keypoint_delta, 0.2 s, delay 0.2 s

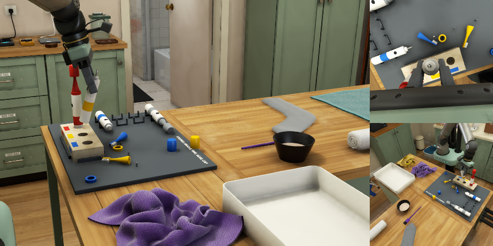R -246 341 1232, 26 97 4, 12 1 -99, 26. Base. Camera 524, 0 34 94, 100 0 0

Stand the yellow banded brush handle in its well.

R449519485540482499542482553 B500500500
